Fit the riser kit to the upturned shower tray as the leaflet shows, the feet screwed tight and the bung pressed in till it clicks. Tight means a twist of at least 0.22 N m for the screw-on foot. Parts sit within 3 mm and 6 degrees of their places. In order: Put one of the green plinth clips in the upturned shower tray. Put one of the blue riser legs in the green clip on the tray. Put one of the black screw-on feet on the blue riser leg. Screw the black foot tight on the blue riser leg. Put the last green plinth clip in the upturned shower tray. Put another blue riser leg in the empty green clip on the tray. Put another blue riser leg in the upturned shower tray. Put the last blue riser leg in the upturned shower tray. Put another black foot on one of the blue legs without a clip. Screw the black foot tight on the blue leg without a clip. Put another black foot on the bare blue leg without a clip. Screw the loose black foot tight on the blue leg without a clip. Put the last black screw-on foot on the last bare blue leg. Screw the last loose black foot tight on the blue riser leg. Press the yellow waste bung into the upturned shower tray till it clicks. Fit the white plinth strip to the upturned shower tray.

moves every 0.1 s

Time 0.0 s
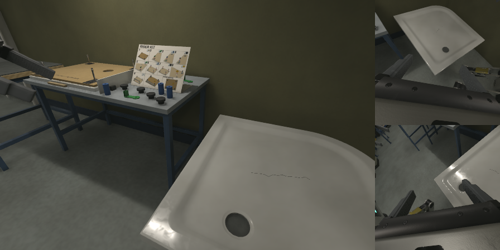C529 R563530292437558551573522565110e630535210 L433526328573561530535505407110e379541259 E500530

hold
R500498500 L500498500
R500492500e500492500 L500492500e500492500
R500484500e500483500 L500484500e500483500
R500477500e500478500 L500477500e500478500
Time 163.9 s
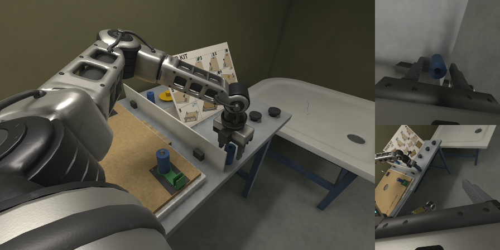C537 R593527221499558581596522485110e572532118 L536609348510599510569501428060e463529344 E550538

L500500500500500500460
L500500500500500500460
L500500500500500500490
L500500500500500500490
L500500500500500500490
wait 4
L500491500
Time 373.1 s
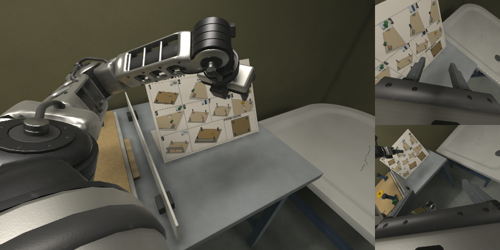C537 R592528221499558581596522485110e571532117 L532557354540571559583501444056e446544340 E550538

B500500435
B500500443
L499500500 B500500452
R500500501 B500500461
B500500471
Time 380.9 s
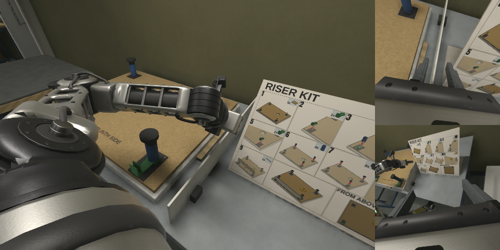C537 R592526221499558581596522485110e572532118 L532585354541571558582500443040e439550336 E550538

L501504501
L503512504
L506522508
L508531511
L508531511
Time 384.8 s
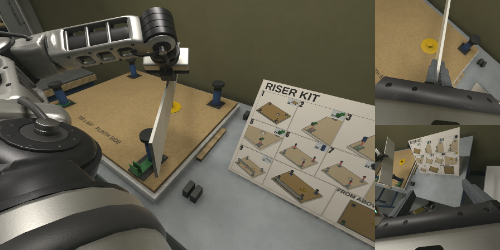C537 R592526221499558581596522485110e572532118 L485556377499571571600500502006e418529324 E550538

L446499507501482500500
L446499504501482500500e479484473
L446499501500481500500
L447499498500481500500
L446499495500482501500
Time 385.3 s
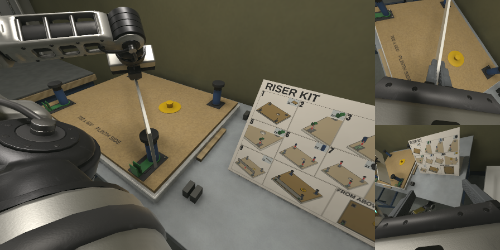C537 R592526221499558581596522485110e572532118 L456556378474571566593500537006e407519310 E550538

L446499491500482501500
L446499489500481500500
L446499487501481500500
L446499486501481501500e489494471
L447499485500482501500
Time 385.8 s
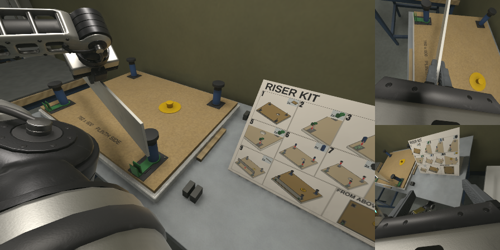C537 R592526221499558581596522485110e572532118 L426556371452570553574500567006e400514293 E550538

L449501485500482500500
L456508487500484500500
L466518490500488500500
L479533494500493500500
L491542497500497500500
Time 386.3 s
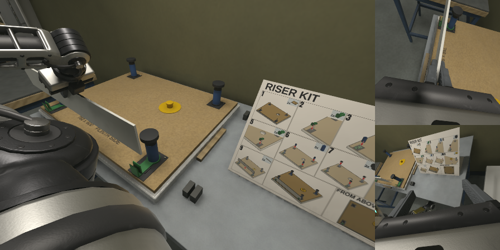C537 R592526221499558581596522485110e572532118 L407567365442570541557500582006e398512285 E550538

L498538499
L501527499
L501514499500500500500
hold
hold
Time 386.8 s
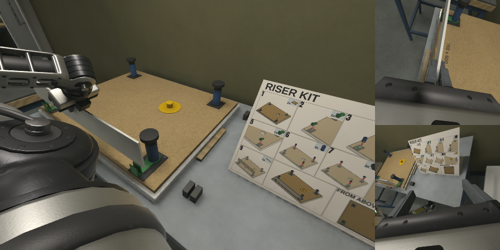C537 R592526221499558581596522485110e572532118 L407577365442570541557500582006e398514288 E550538

hold
hold
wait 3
L500505500e499505501
L500510500500500500500
L500508500
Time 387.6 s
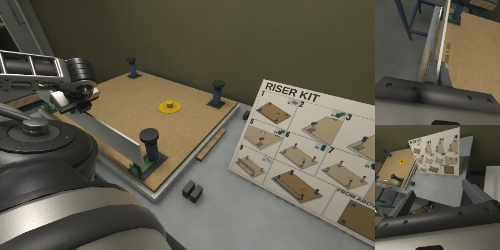C537 R592526221499558581596522485110e572532118 L407579365442570541557500582006e398515288 E550538

hold
L500499499500500500500
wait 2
L500500500
L500502500
L500505500
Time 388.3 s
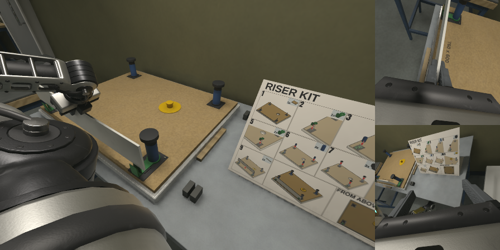C537 R592526221499558581596522485110e572532118 L407580365442571540557500582006e398515289 E550538

L500506500
L500507499
L501507499
L501511500
L500515500
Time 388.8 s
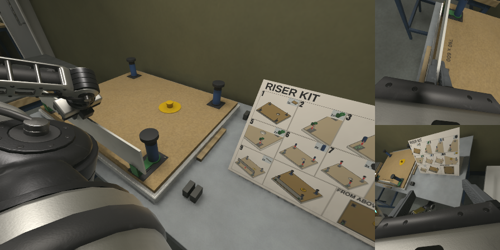C537 R592526221499558581596522485110e572532118 L407584365442571541557500582006e399516291 E550538

L500514500
L500510500
L501506500
L501503500
L500501500500500500500
hold
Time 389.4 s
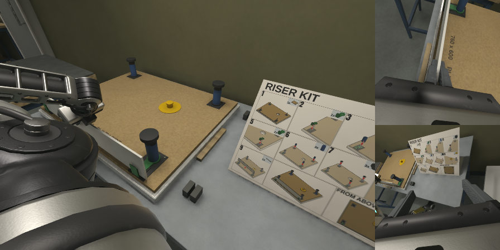C537 R592526221499558581596522485110e572532118 L407590365442571540557500582006e399517293 E550538

hold
L500500500
L500499500
L499499501
L498499502
L498500501
L500501500
L500501500
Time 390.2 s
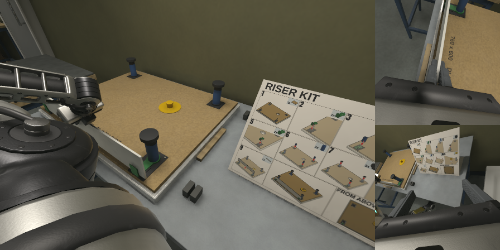C537 R592526221499558581596522485110e572532118 L406590365442571540557500582006e399517293 E550538

hold
hold
L500500500
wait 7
L500500500500500500534
hold
hold
hold
